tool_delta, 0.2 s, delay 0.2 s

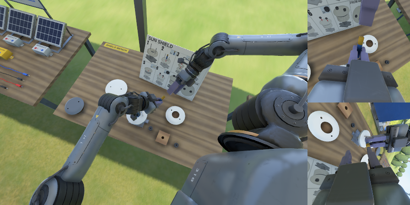R 98 598 314, -58 71 -40, -58 -71 -40, 50. L 25 627 268, 57 74 36, 54 0 -84, 13. Camera 831, 0 92 39, 100 0 0

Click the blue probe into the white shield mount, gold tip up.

R500500500 L499506535502506497487
